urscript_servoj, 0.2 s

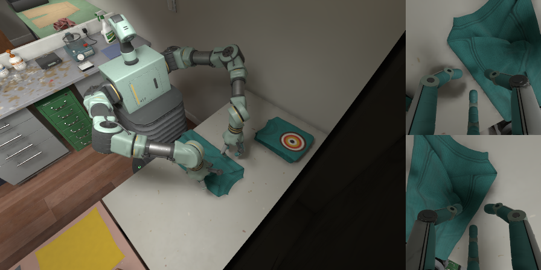R joints 109 18 -122 73 -79 78 -69, 592 -90 64, 0 16 -99, 1 -99 -16, 48, tips 0 -32 147, 27 16 146, -28 16 146. L joints 110 18 -122 75 -80 78 -67, 585 93 64, -1 -15 -99, 0 -99 15, 47, tips 0 32 147, 28 -16 146, -27 -16 147. Torso joints 245. Base. Camera 932 -343 901, -48 39 -78, 68 73 -6
servoj([1.9040, 0.3064, -2.1236, 1.2726, -1.3820, 1.3595, -1.1999]) # right
rq_move(170) # right
set_thumb([0.000, -0.032, 0.147]) # right
set_index([0.027, 0.016, 0.146]) # right
set_middle([-0.028, 0.016, 0.146]) # right
servoj([1.9151, 0.3199, -2.1260, 1.3141, -1.3930, 1.3554, -1.1612]) # left
rq_move(170) # left
set_thumb([0.000, 0.032, 0.147]) # left
set_index([0.028, -0.016, 0.146]) # left
set_middle([-0.027, -0.016, 0.147]) # left
set_torso([0.245])
set_base([0.000, 0.000, 0.0000])

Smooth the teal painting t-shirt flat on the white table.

servoj([1.8504, 0.1995, -2.1509, 1.0330, -1.3809, 1.4527, -1.3461]) # right
rq_move(161) # right
set_thumb([0.000, -0.034, 0.147]) # right
set_index([0.030, 0.017, 0.146]) # right
set_middle([-0.030, 0.017, 0.146]) # right
servoj([1.8694, 0.2330, -2.1511, 1.1147, -1.3975, 1.4229, -1.2814]) # left
rq_move(161) # left
set_thumb([0.000, 0.034, 0.147]) # left
set_index([0.030, -0.017, 0.146]) # left
set_middle([-0.029, -0.017, 0.146]) # left
set_base([0.000, 0.000, -0.0001])
